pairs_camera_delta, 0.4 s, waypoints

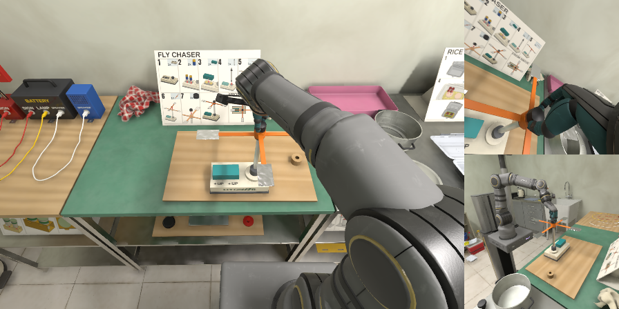R 76 -79 604, -1 64 77, 43 -69 58, 13, tips 14 21 104, 13 57 106, 5 38 53. Base. Head 1 50. Camera 698, 0 -64 -77

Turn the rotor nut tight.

position x=+2 y=-1 z=+0 rotation rx=+0.0 ry=+29.1 rz=+33.7 grip=-13 thumb thumb_x=+0 thumb_y=+10 thumb_z=-3 index index_x=+2 index_y=-12 index_z=-3 middle middle_x=+0 middle_y=+0 middle_z=+0 | base forward=+0 left=+0 turn_left=+0.0 | head pan=-0.1 tilt=+0.0
